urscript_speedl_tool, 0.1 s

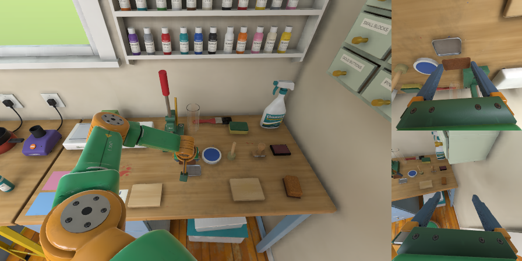R 376 200 -59, 26 64 73, 95 -3 -31, 80. L -35 575 421, -2 89 45, -100 -1 -3, 69. Camera 638, 0 70 72, 100 0 0

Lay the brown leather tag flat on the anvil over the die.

speedl(in_tool([0.000, 0.000, 0.000, 0.00, 0.00, 0.00]), a=5) # right
rq_move(0) # right
speedl(in_tool([-0.131, 0.178, 0.062, -0.01, -0.27, 0.01]), a=5) # left
rq_move(50) # left
